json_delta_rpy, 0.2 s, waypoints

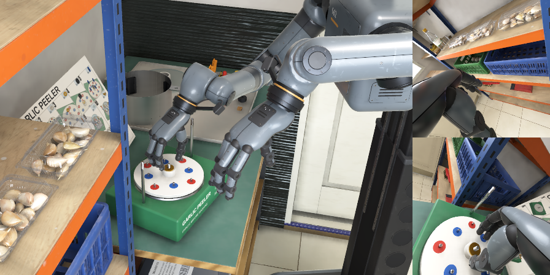R 544 36 136, 0 0 -100, 85 53 0, 42, tips 16 17 124, 26 76 125, 6 76 125, -13 40 67. L 428 431 385, 0 -1 -100, -87 -50 1, 96, tips 17 13 122, 29 -106 123, 6 -107 125, -18 -107 121. Base. Camera 593 1201 958, -10 -83 -54, -99 10 3

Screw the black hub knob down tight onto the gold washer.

{"right": {"position": {"x": 0.0, "y": -0.1, "z": 19.1}, "thumb": {"thumb_x": 0.1, "thumb_y": 0.1, "thumb_z": 0.0}, "index": {"index_x": 0.0, "index_y": 0.9, "index_z": -0.1}, "middle": {"middle_x": 0.0, "middle_y": -0.2, "middle_z": -0.1}, "ring": {"ring_x": -0.1, "ring_y": 0.3, "ring_z": -0.4}}, "left": {"position": {"x": 0.0, "y": 0.3, "z": -0.2}, "rotation": {"roll": 0.0, "pitch": 0.0, "yaw": -0.1}}, "base": {"forward": -0.1, "left": 0.0, "turn_left": -0.1}}
